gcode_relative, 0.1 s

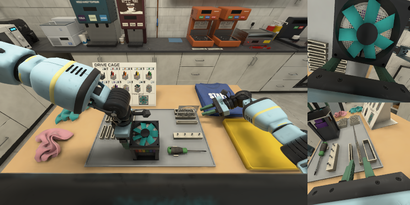R 529 -299 81, 1 85 -52, 100 -1 1, 26. L 340 109 146, 0 0 -100, -100 0 0, 93. Base. Head 0 46. Camera 116 1 587, 69 0 -72, 0 -100 0

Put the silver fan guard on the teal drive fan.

T1 G91 G1 X0.1 Y4.2 Z-3.0
